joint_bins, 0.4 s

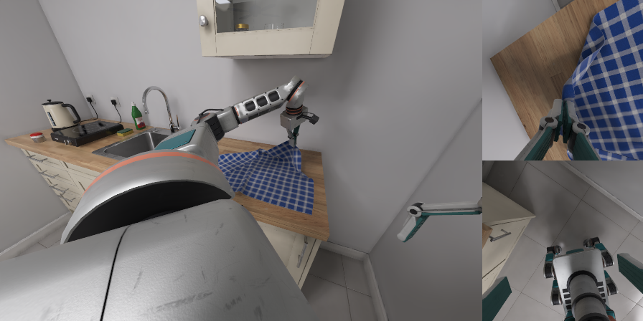R joints 118 5 -87 93 -102 115 -129, 417 44 1132, 0 0 -100, 0 -100 0, 144. L joints 87 71 -65 86 -147 114 -108, 607 625 1069, 34 21 -92, -93 -10 -36, 2. Torso joints 281. Camera 88 82 1391, 35 78 -51, 91 -41 0

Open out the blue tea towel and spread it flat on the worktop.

128 128 128 128 128 128 128 255 108 107 135 95 131 75 125 0 128
